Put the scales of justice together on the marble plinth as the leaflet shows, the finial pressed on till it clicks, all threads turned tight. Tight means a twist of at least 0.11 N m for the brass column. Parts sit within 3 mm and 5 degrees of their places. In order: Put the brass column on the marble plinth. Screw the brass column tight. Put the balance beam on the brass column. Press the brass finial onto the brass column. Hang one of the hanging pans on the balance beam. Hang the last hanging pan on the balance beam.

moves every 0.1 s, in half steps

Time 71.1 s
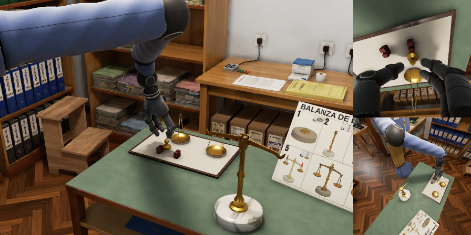C525 R488684611521596519431501572036t500470676i515529678m485529678e492546503

hold
hold
hold
hold
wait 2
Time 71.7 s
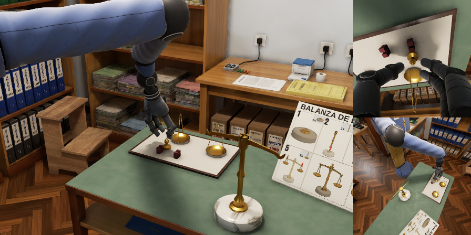C525 R488684611522596520431501572036t500470676i515529678m485529678e492546503

R498496498
hold
R498498498
hold
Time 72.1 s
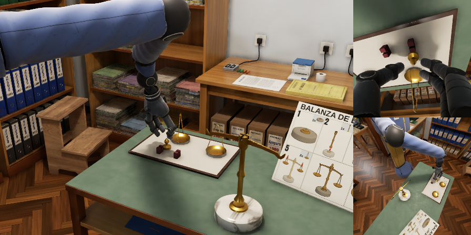C525 R488684611522596520431501572036t500470676i515529678m485529678e492546503

hold
hold
R502508502
R505520505t500507499i500494499m500495499
R505530507t500502500i500497500m500498500
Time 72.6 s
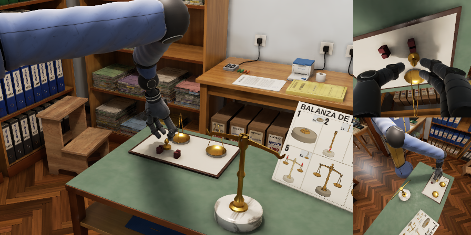C525 R489687612522596520431501572030t500474676i515526677m485527677e492548504

R505532509t500506499i500495499m500495499
R505532507t500516494i500487496m500487496e492528513
R505522505t500501500i500499500m500499500e492520511
R500510502t500506499i500494499m500495499e497514504
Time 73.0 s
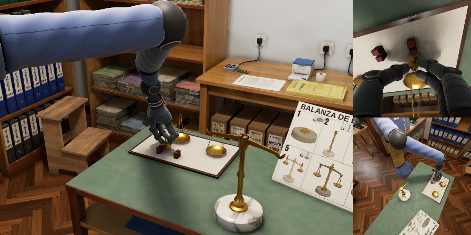C525 R491694613521596520431501572016t500481674i515519676m485520676e491552506

Rt500491504i500507503m500506503e497510504
hold
hold
Ri500502500
hold
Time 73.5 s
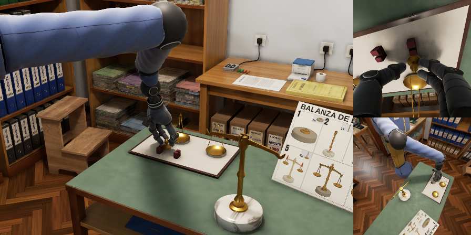C525 R491694613522596520431501572027t500475677i515525678m485524678e491553506

R496498501
hold
hold
hold
R498498500t500505500i500495500m500495500
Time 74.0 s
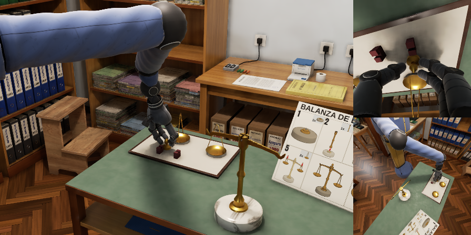C525 R491694613522596520431501572027t500475677i515525678m485524678e490553506

R498500500
Rt500505500m500495500
Rt500505500i500495500m500495500
Rt500505500i500495500m500495500
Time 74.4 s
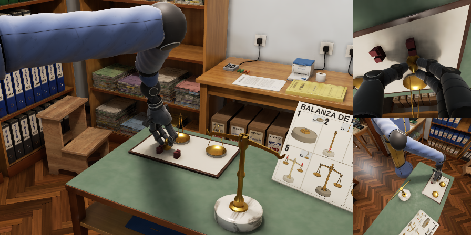C525 R491694613522596520431501572014t500482677i515518678m485518678e490553506

Rt500505500i500495500m500495500
Rt500501500i500495500m500494500
Rt500499500i500500499m500494500
Rt500507497i500495498m500496498
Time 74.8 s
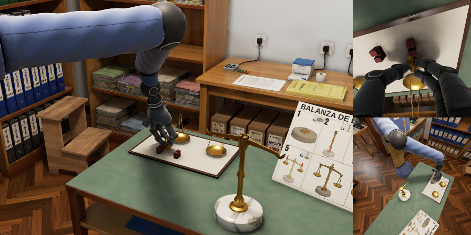C525 R491694614522596520431501572010t500482677i515516678m485513679e490553506

Rt500520492i500487495m500489495
Rt500524488i500483493m500485492
Rt500521490
Rt500521490i500481492m500485493
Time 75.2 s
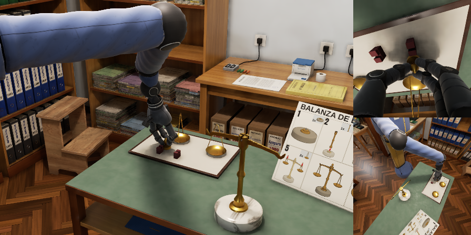C525 R491694613521596520431501572004t500487676i515516678m485511677e490553506

R498490500i500480492
R498482500
R496466499
R496456499
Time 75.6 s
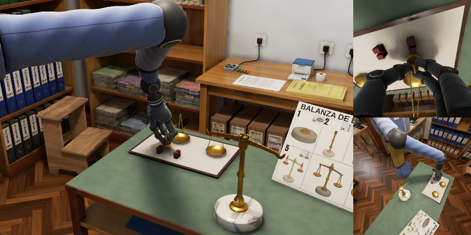C525 R491690613522596520431501572004t500487676i515516678m485511677e491551505

R496454499t500522489i500479491m500485493
R498462500t500525487i500477490m500482492e500482498
R498478500t500527485i500474488m500480490e497492504
Rt500528485e497502504
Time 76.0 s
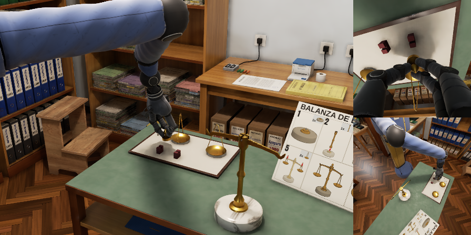C525 R490684613522596520431501572002t500488675i515516678m485508676e492547504

Rt500527485i500473487m500484492
hold
hold
hold
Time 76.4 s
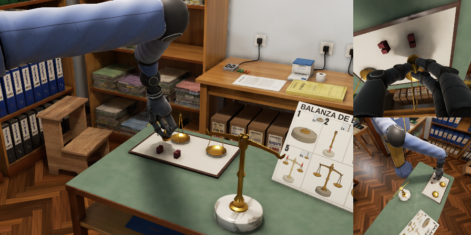C525 R491685614522596520431501572002t500488675i515516678m485508676e491547504

R504488488
R512480475500502500500
R525464453502504502500
R536452435502504502500e536466435
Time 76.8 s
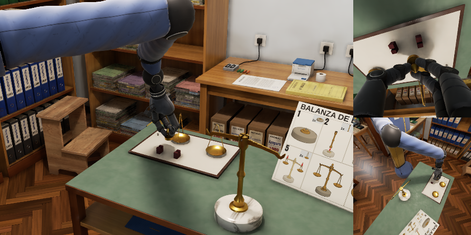C525 R495680607521596520432500574002t500488675i515516678m485508676e495544498

R548440418500506502500
R550436410500508502500
R552432409500508502500i500472487m500485493
R552434409500508502500e535464402
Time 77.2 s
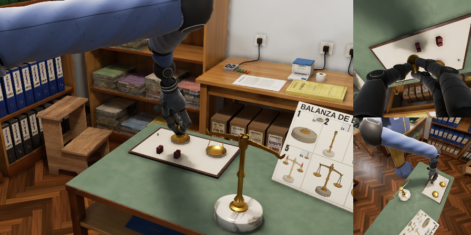C525 R506667588521596520436498577002t500488675i515516678m485508676e504535479

R554434407500508502500e531464399
R552434407499508504500e527468397
R552434409499508504500e521470398
R552434407500508502500e517474399
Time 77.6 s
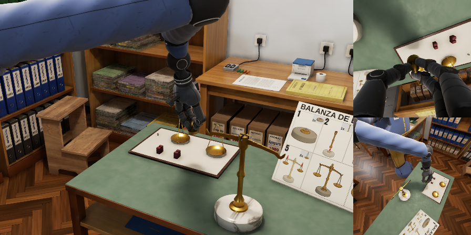C525 R517654568520596519440496580002t500488675i515516678m485508676e510527456

R552434405500508502500e513478397
R552434405500508502500e509480396
R550436404498508502500e505484398
R550436404500508502500e502490401
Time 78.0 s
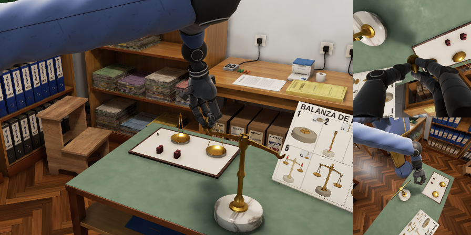C525 R527642551520596519444495583002t500488675i515516678m485508676e512522433

R551436402500510502500i500471486e499492399
R549438402499510504500e494494400
R547440400499510504500e492500404
R547440402500510502500e490504405
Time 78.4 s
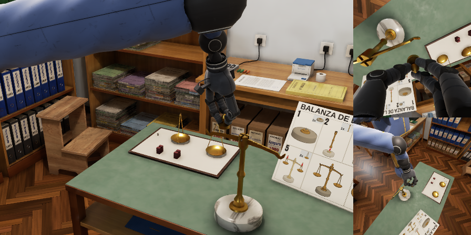C525 R539629527519596518451493587002t500488675i515516678m485508676e510520410

R545442399500510502500e487506411
R541446401498510502500
R533460414498510502500t500526486m500486494
R524476433500508502500
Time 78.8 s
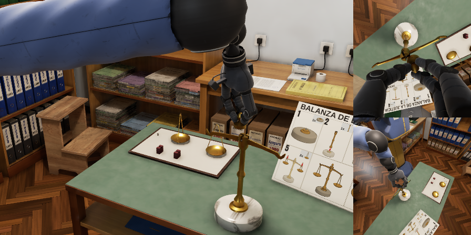C525 R547620508519597517457492590002t500488675i515516678m485508676e507522390

R514498460
R505512481498504500500
R499510496
hold
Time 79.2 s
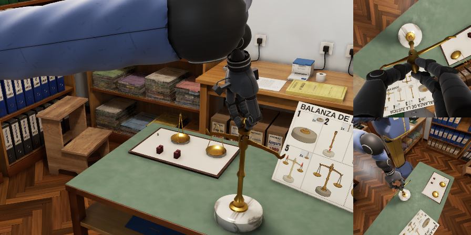C525 R549622504519597517459492591002t500488675i515516678m485508676e506525386

hold
hold
hold
Ri500470485
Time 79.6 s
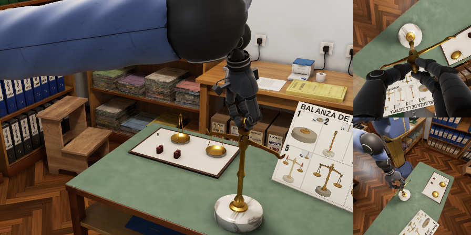C525 R549622504519597516459493591002t500488675i515516678m485508676e506525386

R496498501
R497502504
R497506504498500502500
R498510502
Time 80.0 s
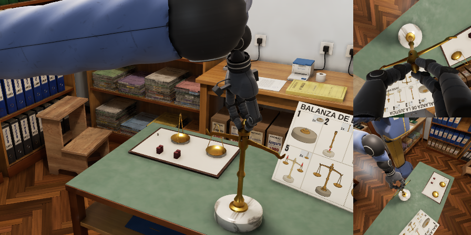C525 R549623504519597516459493591002t500488675i515516678m485508676e507525387

R498512502
R498512500
R496510499e501500504
R496510499
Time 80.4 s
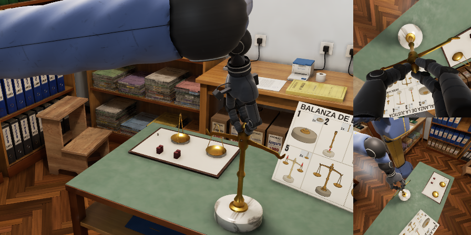C525 R549626505518597515459493591002t500488675i515516678m485508676e507525388

R498514502
R498516500
R500518500i500472486m500487494
R500518500t500527485i500476490m500482491
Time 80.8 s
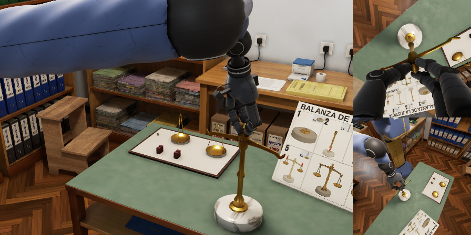C525 R549626505518597516459493591002t500488675i515516677m485508676e507525388

hold
hold
R498514500
R498510500
R496504499
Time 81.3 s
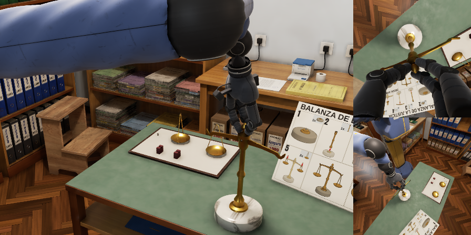C525 R549626505518597516459492591001t500488675i515516677m485508676e507525388

R496500499498500498500
R496496499
R496492499
hold
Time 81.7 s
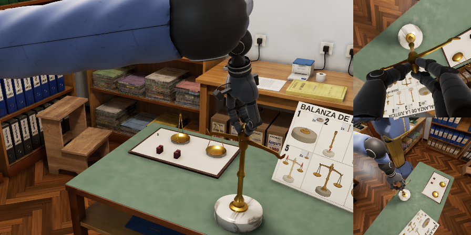C525 R549626504518597515459493591002t500488675i515516678m485508676e507525388

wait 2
Rt500517491i500487495m500487494
Rt500500502i500501502m500509504
Rt500463510i500531507m500539509
Rt500433505i500555505m500568505
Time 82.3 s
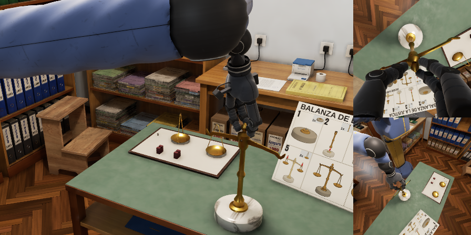C525 R549625504518597515459493591042t500468683i515534684m485531684e507525388

Rt500430498i500563498m500567499
R496498499t500460494m500536496
Rt500482494i500523493m500522493
Rt500491497m500511496
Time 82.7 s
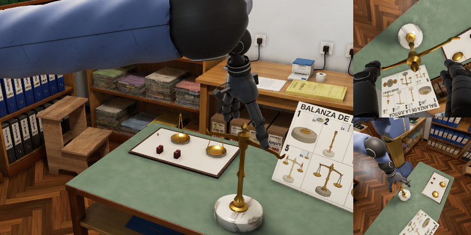C525 R549626504519597515459493591152t500412678i515587679m485585680e507525388

Rt500493497
R494490499t500506499i500493500m500494499
R492476497t500513500i500488500m500489500
R490460499500498498500i500489500m500490499
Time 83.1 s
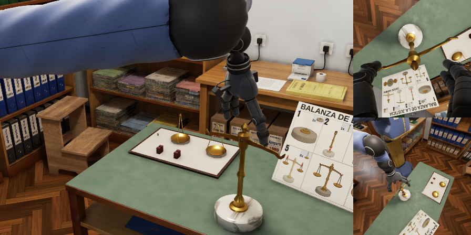C525 R549623504519597515459493591139t500418677i515579679m485580679e507524387

R485450504499492496500t500509499i500490499m500490499
R484454526497482492500t500507499i500489499m500490499
R486472553494470483500t500507500i500489500m500489500e504472541
R488490579492458473500t500507500i500488500m500488500e508470558
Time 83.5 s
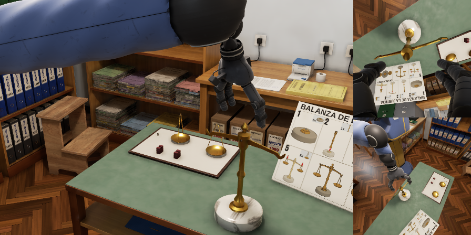C525 R547616512525595517444500583117t500427677i515566678m485567678e507520391

R486504595491448466500t500507500i500487500m500488500e510474572
R481514598487444462500t500508500i500488500m500488500
R480522596484442459500t500508500i500488500m500488500
R478530592482442457500t500509500i500488496m500488498
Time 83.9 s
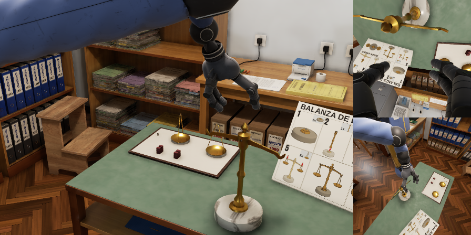C525 R545620532542588520419526552092t500437677i515551678m485552678e509514409

R477538590478444456500t500509500i500488492m500488493
R475544587476446456500t500510500i500487484m500488487e503494606
R473548585474446456500t500510500i500488486m500488485e500502609
R472554579470448455500t500511495i500489491m500489489e505534602
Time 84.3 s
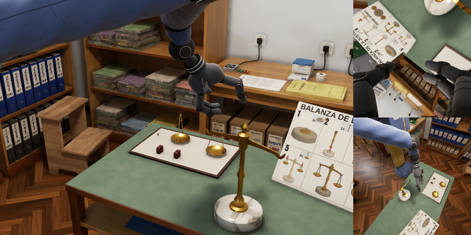C525 R541629551559577525419558510062t500449676i515533661m485535663e509512431

R473556575468452455500t500512489i500490497m500490495e505552604
R473562571468456455500t500512485i500488500m500491499e503566604
R471564573465458452500t500512487i500490500m500488500e498578607
R471568571461460452500t500509493i500495500m500495500e497600605
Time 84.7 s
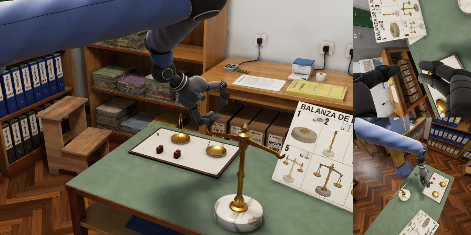C525 R536642567573563528445578469033t500466660i515521660m485522660e509524455

R469572572459460451500t500507497i500497500m500495500e491606604
R469576570459464451500t500505500i500498500m500497500e481608600
R470578566457468451500t500505500e475616601
R470580566453470449500t500508500e464618604
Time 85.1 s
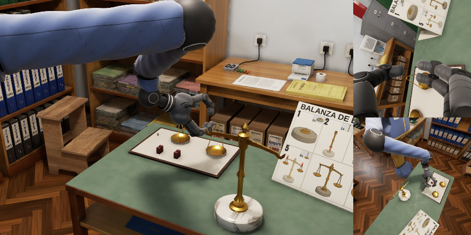C525 R531658582583546531483574434023t500473659i515519660m485519660e506545477

R468582566451472448500e455622599
R468582564451476450500t500506500e447626587
R469580562451480450500t500501499i500499499m500499499e442624580
R475574557454484453500t500501500i500500499m500500499e438600580
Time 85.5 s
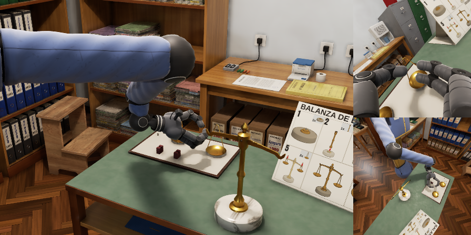C525 R526675596591527532518544412017t500479658i515518660m485518660e495571495

R483562548461488460500t500501500i500501500m500501500e438568576
R497544536474492472500i500501500m500501500e450530563
R511524524486496484500e466500550
R517508511495498493500
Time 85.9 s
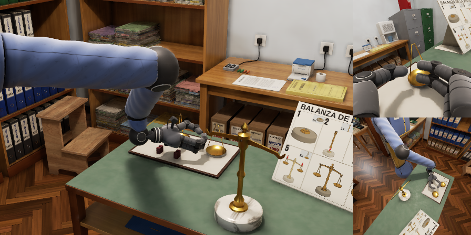C525 R527683604593517532528525407016t500480659i515519660m485519660e486582507

R510500503
hold
hold
hold
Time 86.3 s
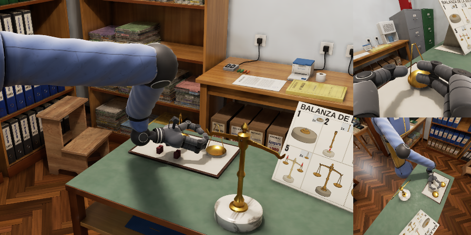C525 R528684604593517533528525407016t500480659i515519660m485519660e485580509

hold
R496496497
hold
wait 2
R506496503
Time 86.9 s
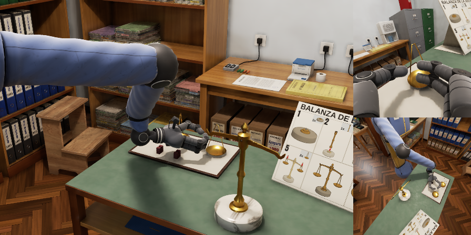C525 R528684604593517533528525407016t500480659i515519660m485519660e485580509

R515496508
R525498512
R525500512
R523500509
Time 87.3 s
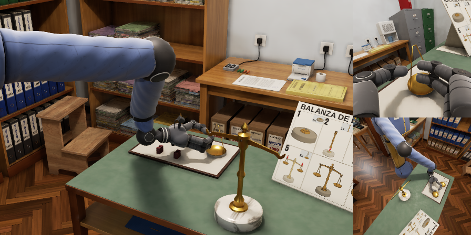C525 R534684606593516533528525407016t500480659i515519660m485519660e483577512

R519498507
R510498503
hold
hold
hold
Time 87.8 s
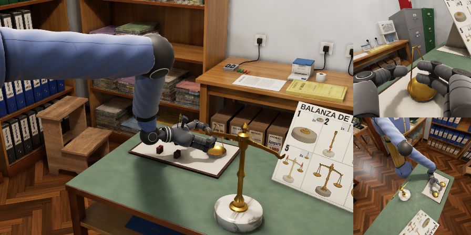C525 R537684607593517533528525407016t500480659i515519660m485519660e483575513

Rt500504500i500496501m500496501
R498498500t500505500e502504498
Rt500505500i500495500m500495500
Rt500504500i500495500m500494500
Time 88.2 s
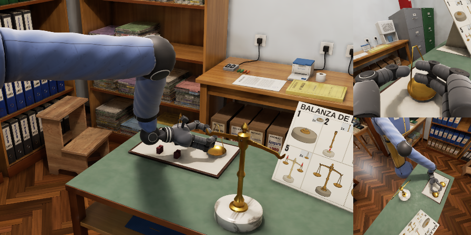C525 R537685607593517533528525407007t500485659i515514660m485514660e483576512

Rt500503500i500495500m500495500
Rt500503500i500495500m500495500
Rt500504500i500495500m500495500
Rt500504500i500496500
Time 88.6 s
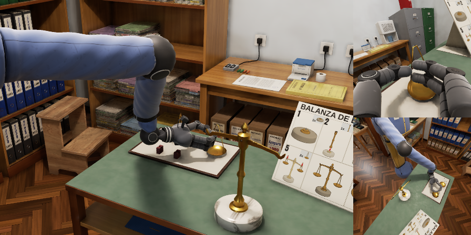C525 R537684607593517533528525407000t500489659i515508660m485508661e483575512

Rt500500499i500500499m500499499
Rt500502498i500498498m500498498
Rt500503497i500497498m500497498
hold
hold
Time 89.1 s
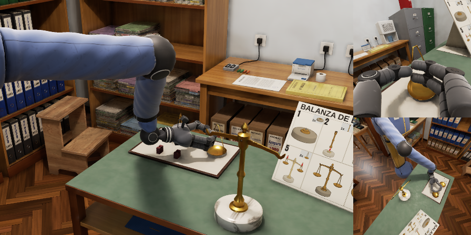C525 R537684607593517533528525407000t500489658i515508660m485508660e483575512

R498490498
R496480497
R496466499
R496456499
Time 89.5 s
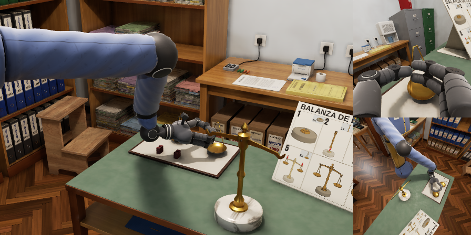C525 R537680607593517533528525407000t500489658i515508660m485508660e485573511

R498456500
R496464499
R496478499
hold
